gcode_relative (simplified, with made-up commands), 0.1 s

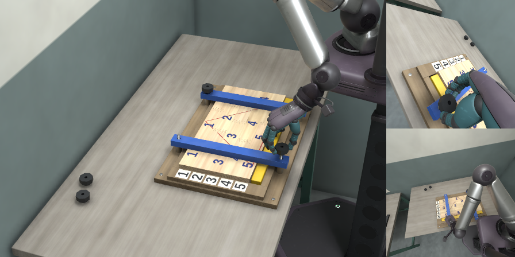R 125 403 99, 0 0 -100, 77 64 0, 31, tips 15 22 124, 24 69 126, 7 69 125, -10 43 56, -22 42 51. Base. Camera -345 1691 1148, 41 -70 -59, -87 -49 -2

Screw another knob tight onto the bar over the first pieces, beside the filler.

G91 G1 X0.0 Y0.1 Z-1.5 A0.0 B0.0 C0.0 S16.3
